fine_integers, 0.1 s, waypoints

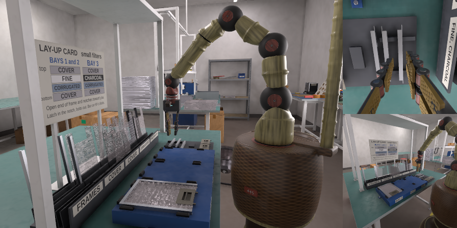R 226 -478 839, 0 -1 -100, 62 -79 1, 25. Base. Camera 1003 461 1152, -63 -76 -17, -77 64 -2
22629,-47785,83922,29613,10241,-17,2499,0,0,0

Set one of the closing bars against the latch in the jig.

22386,-48007,82360,29620,10244,-8,2199,-12,51,1
